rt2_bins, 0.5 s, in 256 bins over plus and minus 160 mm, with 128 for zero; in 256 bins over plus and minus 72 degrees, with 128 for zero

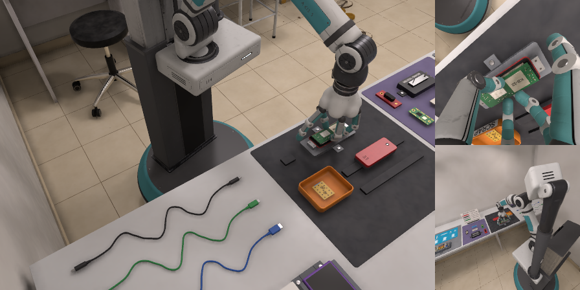R 591 13 45, -1 -1 -100, 98 -21 -1, 26, tips 0 -20 146, 89 -29 145, 12 17 146, -12 18 146, -89 -29 145. Base. Camera 884 -683 811, -48 44 -76, 70 71 -3

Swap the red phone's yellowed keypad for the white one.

0 128 128 126 128 128 128 192 128 113 133 142 123 119 135 139 131 120 139 132 112 123 118 128 128 128
